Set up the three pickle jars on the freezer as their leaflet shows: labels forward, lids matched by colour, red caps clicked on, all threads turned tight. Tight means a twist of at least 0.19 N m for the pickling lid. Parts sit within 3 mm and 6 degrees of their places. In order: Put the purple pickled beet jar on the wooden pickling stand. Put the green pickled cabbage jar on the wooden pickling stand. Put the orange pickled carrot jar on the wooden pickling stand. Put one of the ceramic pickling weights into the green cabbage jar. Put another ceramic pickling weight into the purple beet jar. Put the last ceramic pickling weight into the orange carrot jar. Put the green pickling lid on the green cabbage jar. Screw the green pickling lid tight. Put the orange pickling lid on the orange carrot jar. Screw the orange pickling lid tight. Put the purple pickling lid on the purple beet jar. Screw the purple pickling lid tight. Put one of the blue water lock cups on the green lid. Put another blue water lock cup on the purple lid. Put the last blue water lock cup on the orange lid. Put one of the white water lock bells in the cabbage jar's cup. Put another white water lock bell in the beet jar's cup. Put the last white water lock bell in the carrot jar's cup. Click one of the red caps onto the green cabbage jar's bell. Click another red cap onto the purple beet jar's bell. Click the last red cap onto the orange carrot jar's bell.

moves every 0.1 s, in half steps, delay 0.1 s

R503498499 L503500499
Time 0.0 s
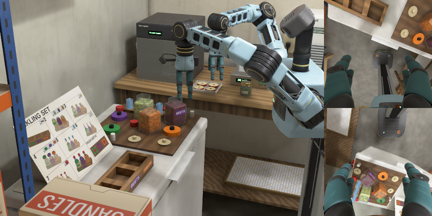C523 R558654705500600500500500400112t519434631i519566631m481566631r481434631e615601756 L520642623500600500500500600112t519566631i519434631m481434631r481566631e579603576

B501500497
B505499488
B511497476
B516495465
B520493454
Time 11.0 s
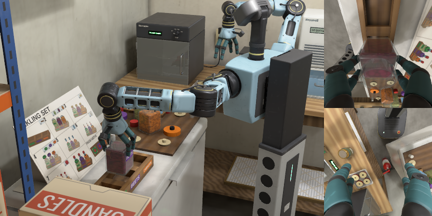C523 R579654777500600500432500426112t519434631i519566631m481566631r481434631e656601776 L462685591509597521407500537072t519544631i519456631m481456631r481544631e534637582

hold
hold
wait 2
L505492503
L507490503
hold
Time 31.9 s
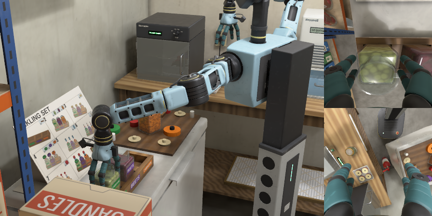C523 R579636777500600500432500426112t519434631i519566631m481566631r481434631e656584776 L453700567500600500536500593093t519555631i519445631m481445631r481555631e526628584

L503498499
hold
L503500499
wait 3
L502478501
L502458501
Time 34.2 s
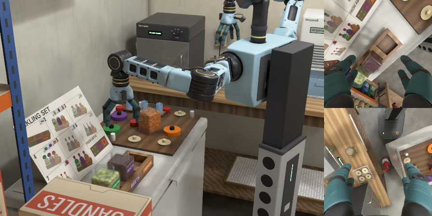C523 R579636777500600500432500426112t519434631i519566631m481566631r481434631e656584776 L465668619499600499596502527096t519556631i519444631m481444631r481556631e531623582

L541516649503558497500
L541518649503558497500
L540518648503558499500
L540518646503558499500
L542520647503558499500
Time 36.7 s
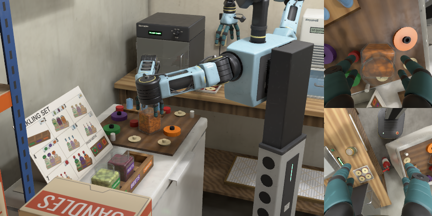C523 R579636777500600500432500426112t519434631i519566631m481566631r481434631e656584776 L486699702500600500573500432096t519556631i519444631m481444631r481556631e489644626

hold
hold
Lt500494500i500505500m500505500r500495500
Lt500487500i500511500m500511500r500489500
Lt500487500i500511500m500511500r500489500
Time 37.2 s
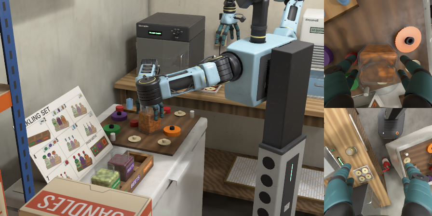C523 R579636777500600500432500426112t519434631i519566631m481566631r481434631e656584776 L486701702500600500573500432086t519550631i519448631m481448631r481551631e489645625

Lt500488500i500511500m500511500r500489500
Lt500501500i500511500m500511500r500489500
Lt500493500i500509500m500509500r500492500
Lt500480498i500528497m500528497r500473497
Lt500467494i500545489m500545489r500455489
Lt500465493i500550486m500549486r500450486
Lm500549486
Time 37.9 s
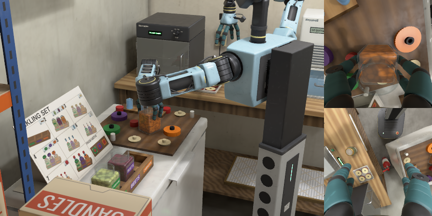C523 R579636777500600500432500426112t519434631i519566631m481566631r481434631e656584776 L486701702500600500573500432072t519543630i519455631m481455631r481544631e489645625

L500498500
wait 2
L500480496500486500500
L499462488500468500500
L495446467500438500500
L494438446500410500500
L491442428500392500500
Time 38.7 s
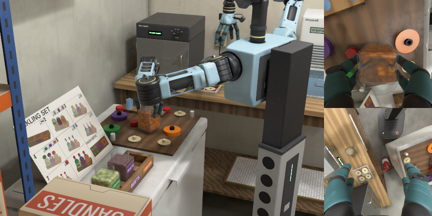C523 R579636777500600500432500426112t519434631i519566631m481566631r481434631e656584776 L485696699500600500587500451072t519543630i519455631m481455631r481544631e490642621

L491452419500384500500
L489462414500382500500
L488468411498382499500
L488472411498382499500
L489474409498382499500
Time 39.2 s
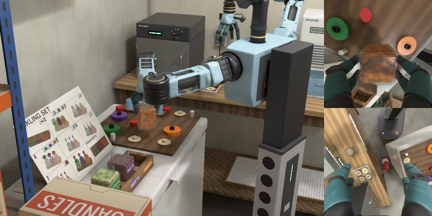C523 R579636777500600500432500426112t519434631i519566631m481566631r481434631e656584776 L482687681500600500594500534072t519543630i519455631m481455631r481544631e499634605

L489476409498382499500
L489478409500382500500e562468438
L489480409497382501500e566468442
L489482409497382501500e565474451
L489482409498382499500
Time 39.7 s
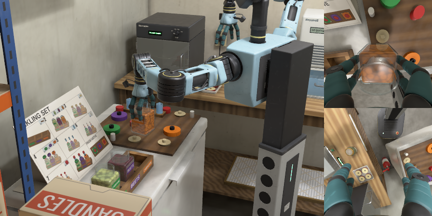C523 R579636777500600500432500426112t519434631i519566631m481566631r481434631e656584776 L479684662500600501533499594072t519543630i519455631m481455631r481544631e513627591

L487482408500382500500
L489484409500382500500
L489486409497382501500
L489488409497382501500e556482479
L487490408497384501500e556488479
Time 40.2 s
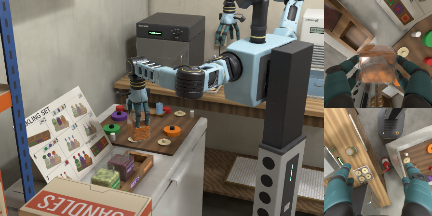C523 R579636777500600500432500426112t519434631i519566631m481566631r481434631e656584776 L476682642500600501448500585072t519543630i519455631m481455631r481543631e527621584

L487496404498398499500
L489502400498416499500
L492512413498448499500
L493518433
L498516462499492502500
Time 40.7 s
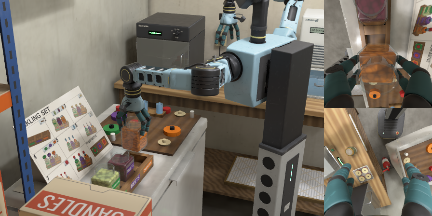C523 R579636776500600500432500426112t519434631i519566631m481566631r481434631e656584776 L473684621501600500407500537072t519543630i519455631m481455631r481543631e537618581

L501506483
hold
hold
hold
hold
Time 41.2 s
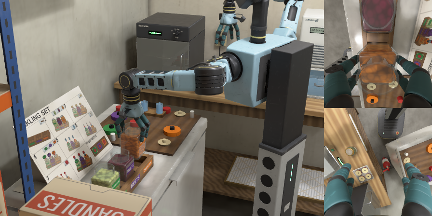C523 R579636777500600500432500426112t519434631i519566631m481566631r481434631e656584776 L472686619500600500407500536072t519543630i519455631m481455631r481543631e538618581

hold
hold
L504492502
hold
hold
L504494502
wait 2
L506510501
L506526501500502500500
L506538501
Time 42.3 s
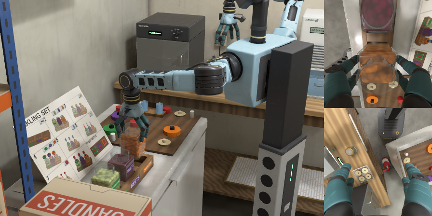C523 R579636777500600500432500426112t519434631i519566631m481566631r481434631e656584776 L472687619500600500407500536072t519543630i519455631m481455631r481543631e538618581

L504538500
L504534502500500500500
L504532500
L504530502
L504528500
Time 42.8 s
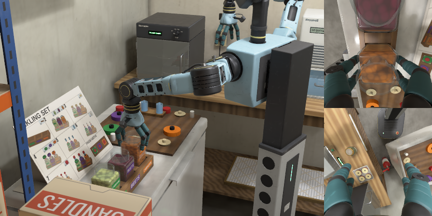C523 R579636777500600500432500426112t519434631i519566631m481566631r481434631e656584776 L473697619500600500407500537072t519543630i519455631m481455631r481543631e535619582

L504516500
hold
hold
hold
L504500502t500482499i500527497m500527497r500474497
Lt500501500i500501500m500501500r500501500
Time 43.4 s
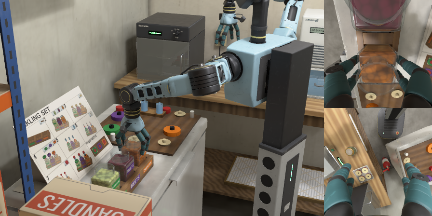C523 R579636777500600500432500426112t519434631i519566631m481566631r481434631e656584776 L473700619500600500407500537072t519543630i519455631m481455631r481544631e534619582

Lt500502500i500498500m500498500r500502500
Lt500504500i500496500m500496500r500504500
Lt500510500i500490500m500490500r500509500
Lt500511500i500490500m500490500r500510500
Lt500506500i500495500m500495500r500506500
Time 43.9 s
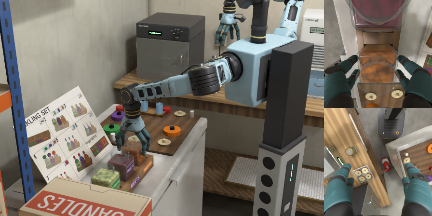C523 R579636777500600500432500426112t519434631i519566631m481566631r481434631e656584776 L473700619500600500407500537094t519556631i519445631m481445631r481554631e534619582

hold
Lt500499501
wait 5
L501500498
hold
hold
hold
L503478499e508506497
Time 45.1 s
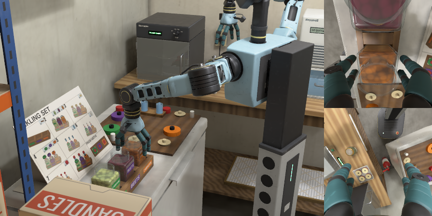C523 R579636777500600500432500426112t519434631i519566631m481566631r481434631e656584776 L473700619500600500407500537094t519555631i519445631m481445631r481555631e534619582

L502458501
L504440502
L507434510503500497500t500495500i500505500m500505500r500495500
L519432540511500494500t500489500i500511500m500511500r500489500
L531436576519500493500t500489500i500511500m500511500r500489500
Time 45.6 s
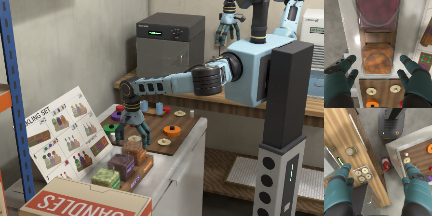C523 R579636777500600500432500426112t519434631i519566631m481566631r481434631e656584776 L473689621501600502407500536084t519550632i519449631m481449631r481551631e537619581

L536456613524498491500t500489500i500511500m500511500r500489500e479516503
L534482641527498488500t500489500i500511500m500511500r500489500e451524510
L521514655530498487500t500489500i500511500m500511500r500489500e427530519
L508538660533498486500t500489500i500512500m500512500r500489500e411532530
L492560655532498488500t500488500i500512500m500512500r500488500e402540541
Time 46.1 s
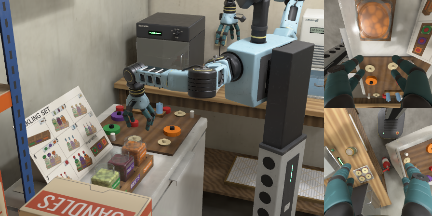C523 R579636777500600500432500426112t519434631i519566631m481566631r481434631e656584776 L479685646507598519407500536054t519534632i519464631m481464631r481536632e527623584

L480574647532498488500t500494500i500511500m500511500r500489500e399542552
L472588632529498489500t500494500i500506500m500506500r500494500
L468594613526498492500t500496499i500503499m500503499r500496499
L472586584520498496500t500491498i500510497m500510497r500490497
L479570554t500499500i500502500m500502500r500498500
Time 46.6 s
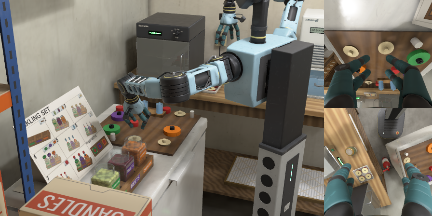C523 R579636777500600500432500426112t519434631i519566631m481566631r481434631e656584776 L473702676516591538406502535031t519523631i519476631m481476631r481524631e507632596

L489544528
L497522512m500497501r500503501
hold
hold
hold
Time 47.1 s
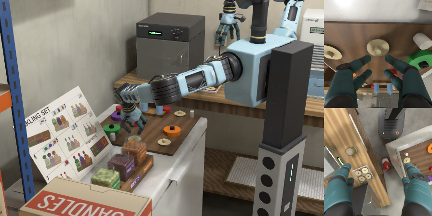C523 R579636777500600500432500426112t519434631i519566631m481566631r481434631e656584776 L471710681515590541406500534029t519522631i519478631m481477631r481523631e504634599

L503510499
L503520499499500502500
L503528499
L503528499
L503520499
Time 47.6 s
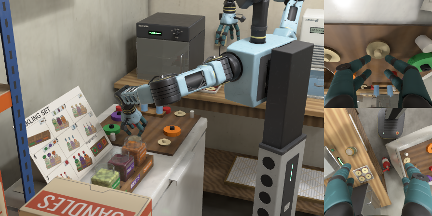C523 R579636777500600500432500426112t519434631i519566631m481566631r481434631e656584776 L471714681515590541406500535029t519522631i519477631m481477631r481523631e503635600

hold
Lt500501500
L503504499t500495500i500505500m500505500r500495500
hold
Lt500495500i500505500m500505500r500495500
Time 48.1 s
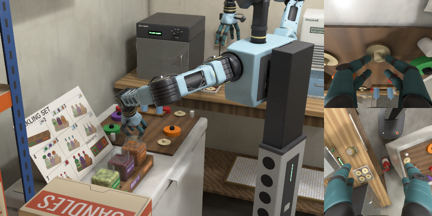C523 R579636777500600500432500426112t519434631i519566631m481566631r481434631e656584776 L471715681514590541406499534026t519521631i519478631m481479631r481521631e503635600

Lt500494500i500505500m500505500r500495500
Li500505500m500505500r500495500
Lt500499500i500502500m500501500r500499500
Lt500496498i500506498m500505498r500495498
Lt500493497i500510496m500509496r500491496
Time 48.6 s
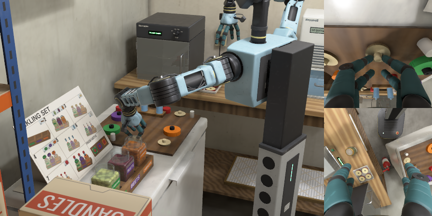C523 R579636777500600500432500426112t519434631i519566631m481566631r481434631e656584776 L471715681514590541406499534016t518516631i519483631m481485631r481515631e503635600

Lt500492496i500512495m500511495r500488495
Lt500492497i500512496m500509496
Lm500505498
hold
hold
L500480496500496500500
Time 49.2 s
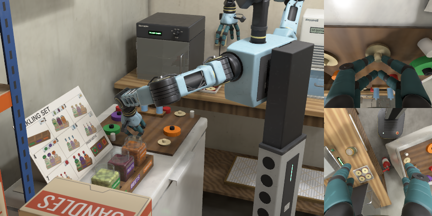C523 R579636777500600500432500426112t519434631i519566631m481566631r481434631e656584776 L471715681515590541406500534013t518514630i519485630m481493627r481506627e503635600

L494456489500492500500
L479428468500484500500t500494498i500509497m500502500r500498500
L462412443500478500500t500497499i500505498m500498501r500502501
L449412415500472500500t500496499i500507498m500499501r500501501
L441418394501468498500t500495499i500508498m500501500r500499500
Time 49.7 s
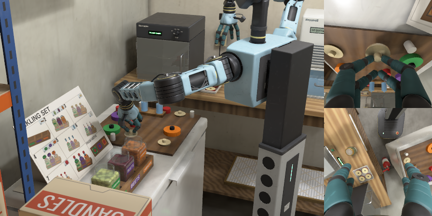C523 R579636777500600500432500426112t519434631i519566631m481566631r481434631e656584776 L464700670508590542402500520014t518514630i519484630m481492628r481508628e509630594

L437428378501466498500t500494498i500510497m500503499r500497499e553476461
L440436369500466500500t500493497i500511496m500504498r500496498e554484463
L447442363500466500500t500493498
L453448359500466500500t500494498i500509496m500502499r500498499
L461452356500466500500m500501500r500499500
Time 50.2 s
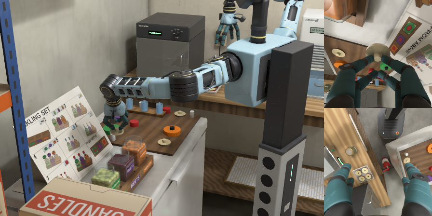C523 R579636777500600500432500426112t519434631i519566631m481566631r481434631e656584776 L452688645499590544400500497013t518514631i519485631m481493628r481507628e520626586

L467456352500468500500t500495498i500508497
L475458350498466499500m500501500r500499500
L480462348497466501500m500501500r500500499e535494485
L488464345497466501500i500507498m500500499e535496487
L495468344499466502500t500496499e529496489
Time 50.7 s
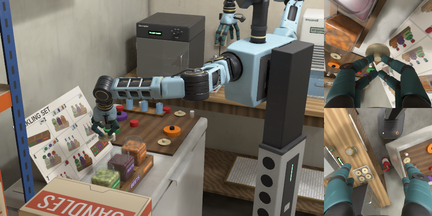C523 R579636777500600500432500426112t519434631i519566631m481566631r481434631e656584776 L446679612488590542404500473013t518514630i519484630m481493628r481508628e529624583

L504472343500466500500t500495498i500508497m500501499e526496492
L512476345498468499500t500494498i500510496m500503499r500497499e522498495
L520484351498472499500i500511496r500496499e515502496
L526492362497478501500t500492498i500512496m500504499r500495499
L525506393
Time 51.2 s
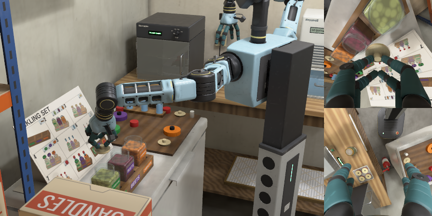C523 R579636777500600500432500426112t519434631i519566631m481566631r481434631e656584776 L448675580479590539412500453013t518514631i519485630m481493628r481506628e532624581

L522516424r500497499
L513514458t500495498i500509497m500501500r500499500
Lt500496499i500507498m500499501r500501501
Lt500498499i500505498m500497501r500503501
Lt500498499i500504499m500496501r500504501
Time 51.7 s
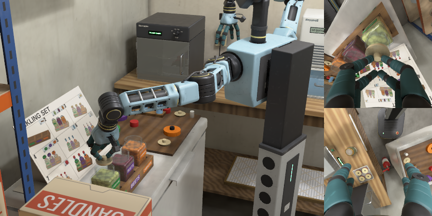C523 R579636777500600500432500426112t519434631i519566631m481566631r481434631e656584776 L450677570478590538413500450014t518514631i519484631m481492629r481508629e532625581

Lt500499499i500503499m500496501r500504501
Li500502499r500503501
L504508502t500497499i500505498m500501500r500501500
L504526502m500501500r500499500
L504540500
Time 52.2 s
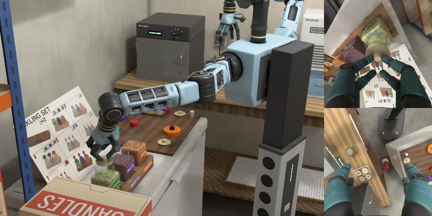C523 R579636777500600500432500426112t519434631i519566631m481566631r481434631e656584776 L450679570478590537413500450014t518515631i519484631m481489630r481511630e532625581

L503544499
L503542499t500496499m500501499r500499499
L502538501500498500500i500506498m500502499r500498499
L504528502t500495499i500507498m500503499r500498499
L504516502i500508497r500498499
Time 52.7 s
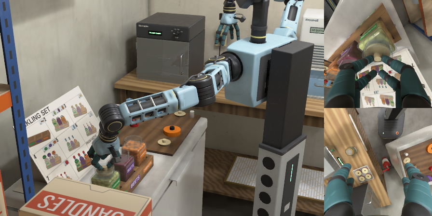C523 R579636777500600500432500426112t519434631i519566631m481566631r481434631e656584776 L450688570478590538413500450014t518514631i519484631m481491629r481509629e531628581

L504504500500500500500t500498499i500504499m500501500r500499500
Lt500501500i500500499m500498500r500501500
L503500499t500503500i500498500m500496501r500504501
L502500501t500504500i500496500m500494501r500506501
Lt500504500i500496500m500495500
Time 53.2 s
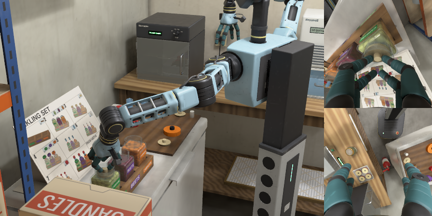C523 R579636777500600500432500426112t519434631i519566631m481566631r481434631e656584776 L451689570478590538413500450019t518517631i519482631m481488629r481512629e531628581

hold
Lt500503500i500497500m500498500
hold
Lt500503500i500497500
Li500496501
Lt500503501
Li500495501
Lt500503501
Li500495502
L502496501t500504501i500494502
L502480501
L505460504500502500500t500507501i500491501m500495500r500505500
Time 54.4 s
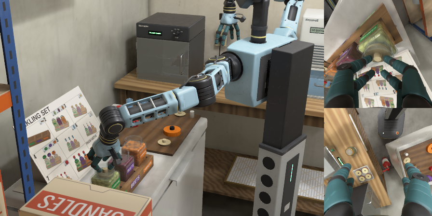C523 R579636777500600500432500426112t519434631i519566631m481566631r481434631e656584776 L451688570478590538413500450023t518519631i519480631m481486629r481514630e531628581

L515442525502510501500t501507501i500491501m500493501r500507501
L530436554502520501500t500502500i500500499r500507501e537478491
L549444593502530501500t500498500i500504500m500495502r500505501e557480487
L565456622500538500500m500497501e568482487
L574472640500542500500i500503500e569486490
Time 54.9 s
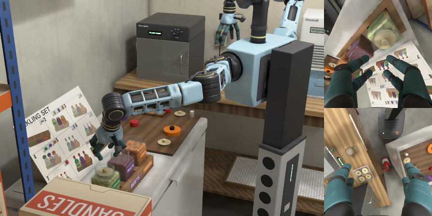C523 R579636777500600500432500426112t519434631i519566631m481566631r481434631e656584776 L456678580482590540408500461033t519524632i519475631m481478631r481521631e540623579

L579486649503544499500r500501500
L580500651503544499500r500501500
L580508651503544499500
L580518651503544497500e521500498
L580524651503546497500e505506498
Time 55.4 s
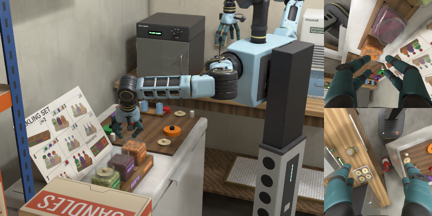C523 R579636777500600500432500426112t519434631i519566631m481566631r481434631e656584776 L474677615497590543400499494030t519523632i519477631m481477631r481523631e551620579

L579532649503546497500e490512498
L577540648503544499500
R502500501 L576548645503544499500
L575556643503544499500
L574566640503544499500e415512513
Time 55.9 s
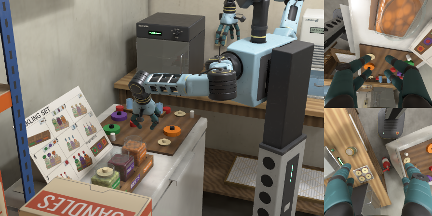C523 R579636777500600500432500426112t519434631i519566631m481566631r481434631e656584776 L490686646512590541404500526030t519523632i519477631m481477631r481523631e544621579

L572574635503542499500e397520523
L566586623503536499500e389528530
L559592606502530501500
L544586577502518501500
L528572548
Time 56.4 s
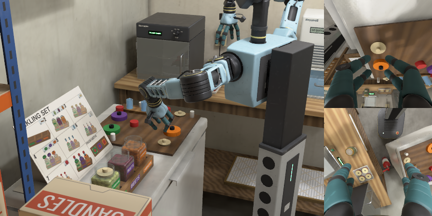C523 R579636777500600500432500426112t519434631i519566631m481566631r481434631e656584776 L502702669522590537413501548030t519523632i519477631m481477631r481523631e521626586

L516546523
hold
L505506503502500501500
hold
hold
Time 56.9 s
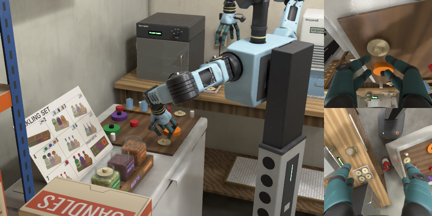C523 R579636777500600500432500426112t519434631i519566631m481566631r481434631e656584776 L504710673522590538414500550030t519523632i519477631m481477631r481523631e517628588

hold
L501508498
L501518498
L501528498499500502500
L501530498
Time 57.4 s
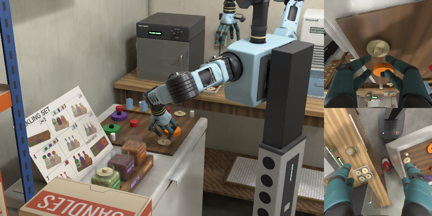C523 R579636777500600500432500426112t519434631i519566631m481566631r481434631e656584776 L504713673522590538414500550030t519523632i519477631m481477631r481523631e516628589

hold
L501510498
hold
Lt500494500i500505500m500505500r500495500
hold
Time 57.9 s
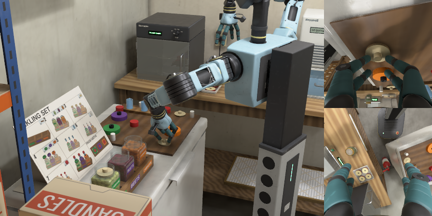C523 R579636777500600500432500426112t519434631i519566631m481566631r481434631e656584776 L504715673522590538414500550030t518523631i519477631m481477631r481523631e515629589

Li500505500
Lt500495500i500506500m500505500r500495500
Lr500495500
Li500506500
Lt501497499i500504499m500503499r500498499
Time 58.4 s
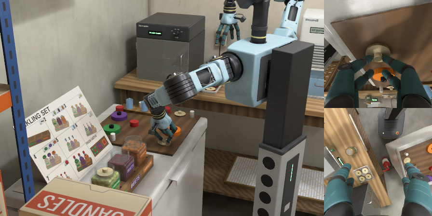C523 R579636777500600500432500426112t519434631i519566631m481566631r481434631e656584776 L504715673522590537414500550018t518516632i519481631m481484631r481515631e515629589

L503504499t501494497i500508497m500507497r500494497
Lt501491497i500512496m500511496r500490496
Lt500492497i500511496
hold
Lt500492497i500511496r500496499
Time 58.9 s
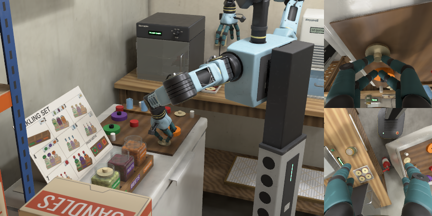C523 R579636777500600500432500426112t519434631i519566631m481566631r481434631e656584776 L504715673522590538414500550013t518514630i519485630m481493628r481507628e515629589

hold
Li500510497m500502499r500498499
Lt500493498i500509497
L501490498m500501499r500499499
L502466496t500494498i500508497m500501500r500499500
L494432489t500495499i500507498m500499501r500501501
L488400473t500497500i500504499m500496502r500504502
L475384449t500497499m500497501r500503501e578480461
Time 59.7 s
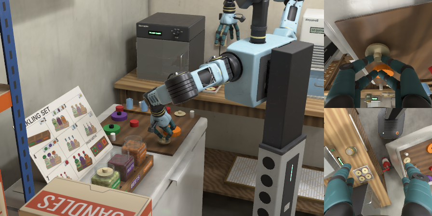C523 R579636777500600500432500426112t519434631i519566631m481566631r481434631e656584776 L503708672522590538414500550014t518514631i519484631m481492629r481508629e520626586

L464382421e588484461
L452392399e588492466
L444408384t500498499i500504499m500499500r500502500e575496475
L436424371t500497499r500501500
L432436365i500506498m500501500r500499500
